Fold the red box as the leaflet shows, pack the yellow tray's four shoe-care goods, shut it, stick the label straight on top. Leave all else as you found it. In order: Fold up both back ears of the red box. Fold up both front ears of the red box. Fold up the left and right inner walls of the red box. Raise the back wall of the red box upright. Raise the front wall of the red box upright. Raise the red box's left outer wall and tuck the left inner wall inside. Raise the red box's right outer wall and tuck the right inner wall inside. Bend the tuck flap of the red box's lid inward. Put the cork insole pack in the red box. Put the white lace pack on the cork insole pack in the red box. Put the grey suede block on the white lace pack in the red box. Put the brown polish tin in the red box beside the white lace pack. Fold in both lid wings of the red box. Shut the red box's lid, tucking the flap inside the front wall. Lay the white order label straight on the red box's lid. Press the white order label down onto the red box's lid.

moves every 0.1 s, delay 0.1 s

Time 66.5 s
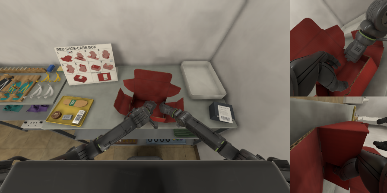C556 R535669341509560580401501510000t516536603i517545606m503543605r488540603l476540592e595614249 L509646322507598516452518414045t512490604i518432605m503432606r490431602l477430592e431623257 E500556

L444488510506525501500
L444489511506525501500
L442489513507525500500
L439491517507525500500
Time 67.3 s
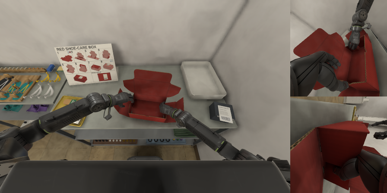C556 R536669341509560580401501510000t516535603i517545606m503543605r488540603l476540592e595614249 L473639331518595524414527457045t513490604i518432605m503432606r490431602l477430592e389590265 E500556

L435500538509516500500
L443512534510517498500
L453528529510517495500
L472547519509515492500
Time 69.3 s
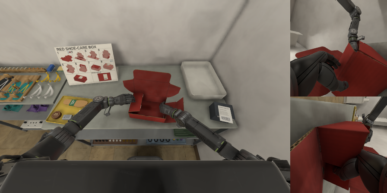C556 R536669341509560580401501510000t516535603i517545606m503543605r488540603l476540592e595615248 L478656343569564532430571510046t513490604i517431605m503432606r490431602l477430592e415611270 E500556

hold
Li501501500
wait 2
L501502500501505504500t500497500i500503500m500503499r500503500l500503500
L501504501503509508500t500495500i500505500m500505499r500505500l500506500
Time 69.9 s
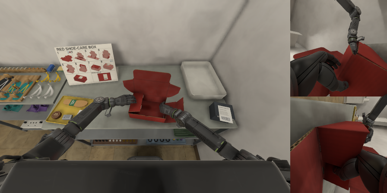C556 R536669341509560580401501510000t516535603i517545606m503543605r488540603l476540592e595615248 L480656342569564532430571510046t513490604i518431605m503432606r490431602l477430592e415612269 E500556

L502506502504513512500t500499500m500505500
L502507503505514514500t500501500i500502500m500505500r500505500l500505500
L503506503505515514500t500494499i500503500m500501500l500502500
L502507502505514515500t500492499i500504500
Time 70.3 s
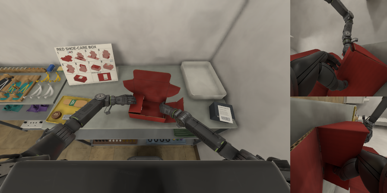C556 R536669341509560580401501511000t516535603i517545606m503543605r488540603l476540592e595615248 L480658342566570527425562521041t513488604i518432605m503437605r490436602l477436592e416609274 E500556

L503511502504508517500t500491499i500505500e499489515
L503516501503500519500i500506500m500502500r500502500l500501500e493491506
L504520501503494521500i500507500l500502500
L504522501504492520500t501496500r500502500
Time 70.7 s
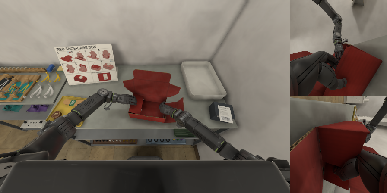C556 R536669341509560580401501511000t516535603i517545606m503543605r488540603l476540592e595615248 L480660343557579523419549532035t512483604i518433605m503437605r490438602l477437592e416606280 E500556

L504521500503493516500t501496500i500505499m500502500r500502500l500503500
L503519500503495512500t501494500i500505499m500503500r500503500l500503500
L502513499t501493499i500505499
Lt501491499i500505500m500503500r500502500l500502500
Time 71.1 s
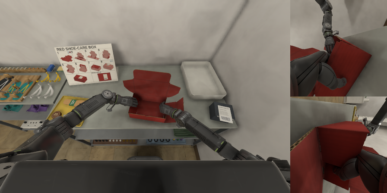C556 R536669341509560580401501511000t516535603i517545606m503543605r488540603l476540592e595615248 L480668343536588530408529527029t512480604i518438605m503440605r490442602l477440592e414605279 E500556

L501503499t502490498i500506499m500503499r500502500l500502500
Lt502490498m500504499
Lt502492498i500504499m500503499
Lt502494499i500502500m500502500
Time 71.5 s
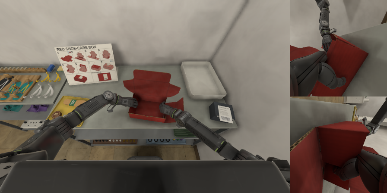C556 R536669341509560580401501511000t516535603i517545606m503543605r488540603l476540592e595615249 L480670344533589531407526526026t512479604i517440605m503441605r490443602l477442592e415605279 E500556

L502501499500500500500t502496500m500501500r500502499
Lt502490501i501507501m500508501r500511498
Lt502487501i501515496m501515494r500512497
Lm501513493
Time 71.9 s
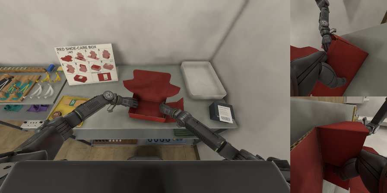C556 R536669341509560580401501511000t516535603i517545606m503543605r488540603l476540592e595615249 L480670343533589532407525526024t512480605i518442606m503444606r489447602l477443592e414605279 E500556

L501502500t502485498m500509493r501507498
Lt503483497i500507497m500506496r501504498
hold
Lt502482497m500505498
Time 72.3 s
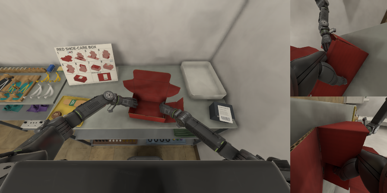C556 R536669341509560580401501510000t516535603i517545606m503543605r488540603l476540592e595615249 L480670343532589532407525526021t512481607i520447604m504448602r489450602l477443592e414605279 E500556

hold
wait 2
L501504500500499501500
L501507500500498503500
L501511500501498505500
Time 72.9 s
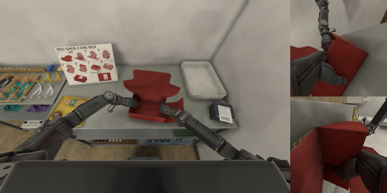C556 R536669341509560580401501511000t516535603i517545606m503543605r488540603l476540592e595615249 L480670344531589532406524525020t512480607i520447604m503448602r489450601l477443592e414605279 E500556

L500513500501498506500
L500515500501498506500
L500516500500498505500
L500516500500498504500
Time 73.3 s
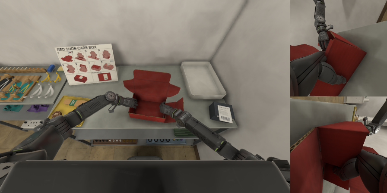C556 R536669342509560580401501511000t516535603i517545606m503543605r488540603l476540592e595615250 L480672345524591534404517522013t510477607i519451602m503452601r490452600l477443592e414604281 E500556

L500517500501499503500i500505498m500503498
Li499506497m500505497r500502499
Lm501506496
R500505501505499500500 Li499506497m501507496r500503499
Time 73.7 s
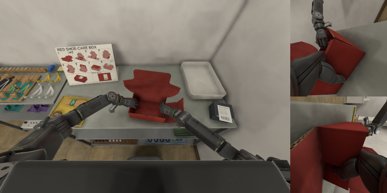C556 R536669342509559580401501511000t516535603i517545606m503543605r488540603l476540592e594615250 L479673345519592533403512520009t510476606i519454601m503454599r490454600l477443592e414603282 E500556

hold
hold
hold
L499509500501502496500
L500505500501503493500
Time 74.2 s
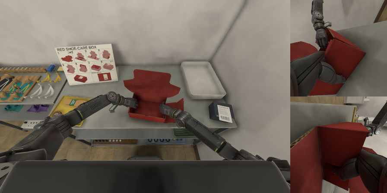C556 R535669342509559580401501510000t517535603i517545606m503543605r488540603l476540592e594615250 L480673345519592533403512520009t510477607i519455600m504455599r490455600l477443592e414603283 E500556

L500502500500503492500
L500500500501503492500
L500500500501503493500i499504498
R501505502 Li499504497r500501500
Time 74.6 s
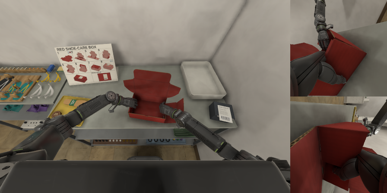C556 R535669341509559580401501510000t517535603i517545606m503542605r488540603l476540592e594615249 L480672344524591532404517522007t510478607i519458599m504458597r490456599l477443592e414604281 E500556

Rt500524487i499482492m501493496r501497499 Li499506497m500502499
Lt502484497i499507496
hold
hold
